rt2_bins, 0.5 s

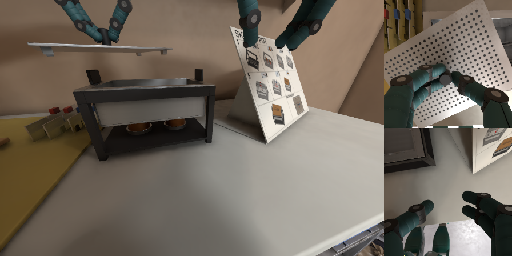R 375 -161 215, 20 0 -98, 0 -100 0, 40, tips 0 -29 145, 12 28 147, -12 28 147. L 501 85 234, 23 1 -97, 3 -100 0, 6, tips 0 11 145, 12 -11 147, -12 -12 146. Base. Camera 191 -17 176, 89 -17 -43, -19 -98 0

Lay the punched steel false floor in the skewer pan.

0 128 128 128 128 128 128 175 128 128 128 128 128 128 128 128 128 153 85 126 128 123 59 255 128 128 128 128 128 128 128 128 128 128 128 128
